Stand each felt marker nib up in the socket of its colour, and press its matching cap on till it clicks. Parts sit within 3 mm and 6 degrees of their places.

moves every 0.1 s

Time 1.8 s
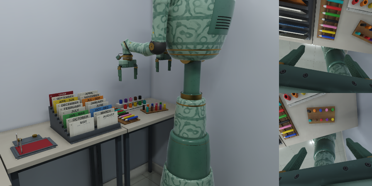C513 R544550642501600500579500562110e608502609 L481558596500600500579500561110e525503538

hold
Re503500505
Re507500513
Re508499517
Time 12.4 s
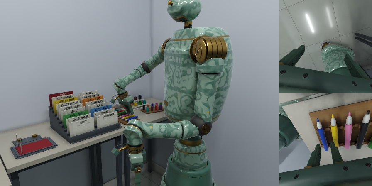C513 R484618598533594510434515574026e512543643 L496640449500600500482500598110e566585465

Re513520495 L500500500
Re516523494
Re516523492
R500500500e516524489
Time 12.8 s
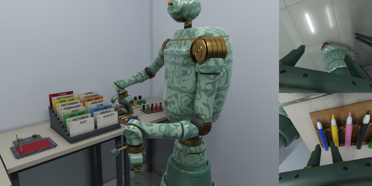C513 R484618598533594510434516574026e518552640 L496640449500600500482500598110e566585465

Re516524487
Re516525485
Re516525483
Re511517487
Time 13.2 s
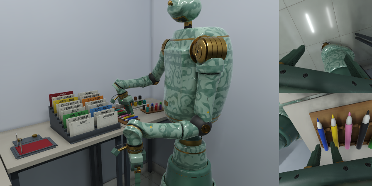C513 R484618598533594509434516574026e525562634 L496640449500600500482500598110e566585465

R500500500
hold
hold
R500503497500501500500
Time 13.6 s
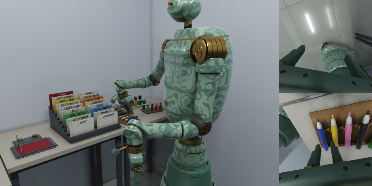C513 R484618598533594510434516574026e526564633 L496640449500600500482500598110e566585465

R500508494e499503496
R501514494500501500500e500504495
R502518497
R502517498
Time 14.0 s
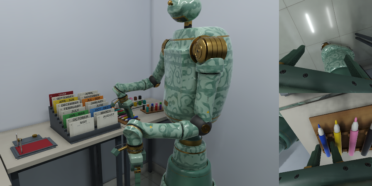C513 R485625596534594509435516575026e527566630 L496640449500600500482500598110e566585465

R501512498
R501507499
R501503500
hold
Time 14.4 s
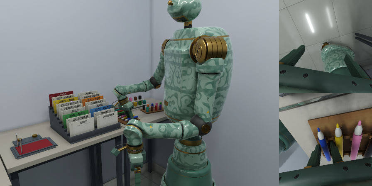C513 R485627596534594509435516575026e528568628 L496640449500600500482500598110e566585465

hold
R500500500500500500474
hold
hold
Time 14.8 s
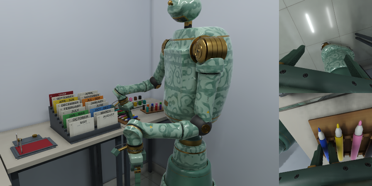C513 R485627596534594509435516575014e528568628 L496640449500600500482500598110e566585465

hold
R500498500500500501500
R499491501499501504500
R498483504497503508500
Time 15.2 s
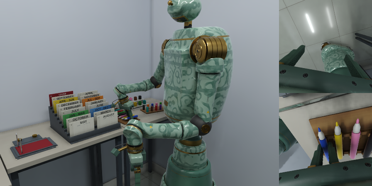C513 R485625596530595508435514575014e529567629 L496640449500600500482500598110e566585465

R494477511495505512500
R491475517494506515500e525491519
R488477523494506516500e529492516
R487480527494505516500e531493512
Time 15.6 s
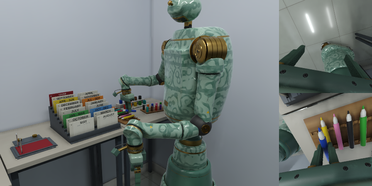C513 R480615604508600497440507579014e539563637 L496640449500600500482500598110e566585465

R486482530494505516500e532496507
R487484531494506516500e533500501
R488486531494506516500e531504496
R488487531494506516500e529507491
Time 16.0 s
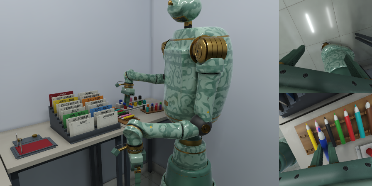C513 R474608617484598488445502584014e552563639 L496640449500600500482500598110e566585465

R488488531494506517500
R489488532495506517500
R490489532495506516500
R490490532494506516500
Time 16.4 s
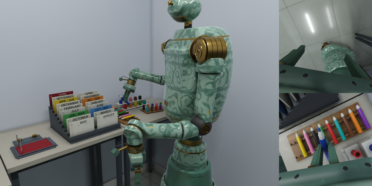C513 R470603631459589481453497588014e562566634 L496640449500600500482500598110e566585465

R490491532494506517500e509512482
R491491532494506517500e505512482
R492491531494506516500e502510485
R492491531494506516500e498509488
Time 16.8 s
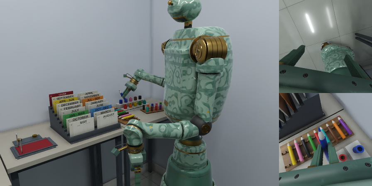C513 R466599645437575478462496592014e565570627 L496640449500600500482500598110e566585465

R491492532494506517500e495509489
R491492532494506517500e491508490
R492493531494506516500e488507492
R493494530494506516500e486507494
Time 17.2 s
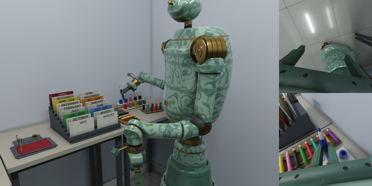C513 R462596659419554478471497596014e561573623 L496640449500600500482500598110e566585465

R493496529494507516500e484507494
R493497526494506515500
R494500518495505513500
R495502511497504510500
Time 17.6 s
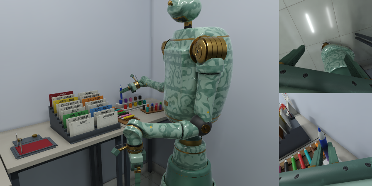C513 R459596669408534481480500598014e554576622 L496640450500600500482500598110e566585465

R497502505498502505500
hold
R501499500500500500500
hold
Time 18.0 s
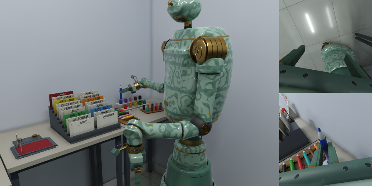C513 R459596669407531481481500598014e552576621 L496640449500600500482500598110e566585465

R500500500
R500503502
R499506503
R499508502
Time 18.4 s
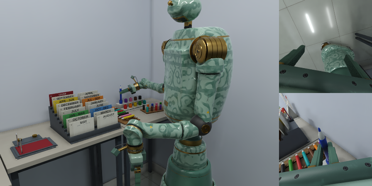C513 R458598670407531481480500598014e551576621 L496640449500600500482500598110e566585465

R500509500
R501512499
R501516500
R500515500
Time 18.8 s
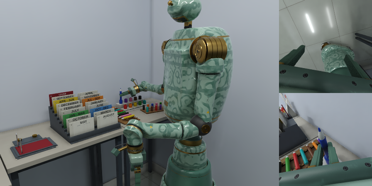C513 R458604670407531481480500598014e549576620 L496640449500600500482500598110e566585465

R500511500
R500506500
hold
hold
R501499500500500500511
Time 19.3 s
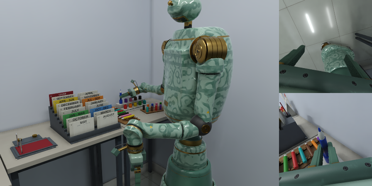C513 R458606670407531481480500598014e548576620 L496640449500600500482500598110e566585465

R502498500501500499500
R507493501503500496500
R513488502505499493500
R521483503508498489500
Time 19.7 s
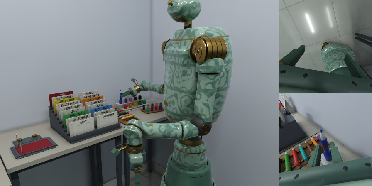C513 R461603671409537482480497598025e553576621 L496640449500600500482500598110e566585465

R525480502510498486500
R525479494511497484500e533489508
R521481484511497484500
R509490473511497484500
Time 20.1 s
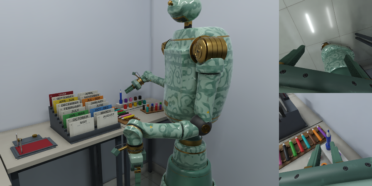C513 R471595668420559487475486596025e566571625 L496640449500600500482500598110e566585465

R496502466511497485500
R484509467511497485500
R477511471511497484500e480499509
R470510479511497484500e467498514
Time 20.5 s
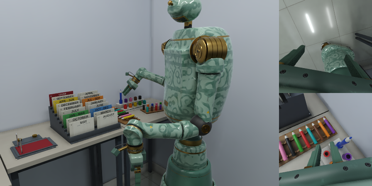C513 R466597654437578496466477591025e565570627 L496640449500600500481500598110e566585465

R465509487511497485500e457494519
R463509496511497485500e451490520
R463509501511498484500e446487517
R463509504511498484500e442485511
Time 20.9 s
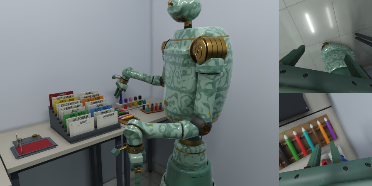C513 R450602651457590509457471585025e544566635 L496640449500600500482500598110e566585465

R464510506511497485500e443486502
R466515507511497485500
R470521506511497485500
R478526503511497485500
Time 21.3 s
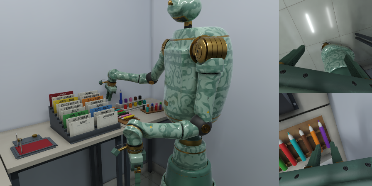C513 R436609655478595523446469578025e519561633 L496640449500600500482500598110e566585465

R487528501511497485500
R495525500510498488500
R499519498507498491500
R501510498503499495500
